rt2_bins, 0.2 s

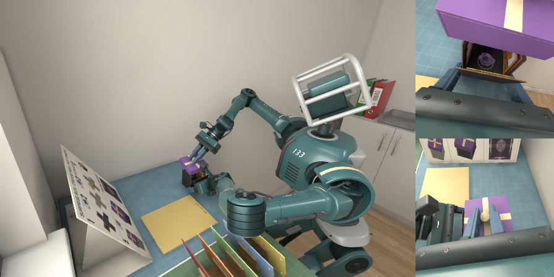R 506 -67 144, 61 43 -66, 70 -69 19, 18. L 481 -46 18, 52 -62 -58, -76 -65 0, 84. Base. Camera 402 742 624, 5 -90 -42, -100 -7 3

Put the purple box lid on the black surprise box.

0 119 138 125 126 127 128 255 128 128 128 128 128 128 84 128 128 128
